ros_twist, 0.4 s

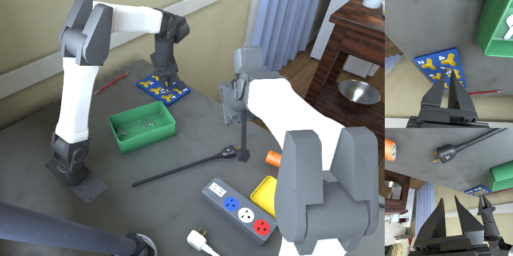R 402 10 130, 48 45 -75, -72 69 -6, 26. L 465 311 57, 15 22 -96, -83 55 -1, 12. Camera -92 -211 650, 56 41 -72, 61 -79 2

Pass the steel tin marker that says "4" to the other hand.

right_twist: {linear: {x: 0.000, y: 0.000, z: 0.000}, angular: {x: 0.00, y: 0.00, z: 0.00}}
right_gripper: {position: 0.026}
left_twist: {linear: {x: -0.005, y: -0.005, z: -0.005}, angular: {x: -0.03, y: 0.02, z: 0.00}}
left_gripper: {position: 0.011}
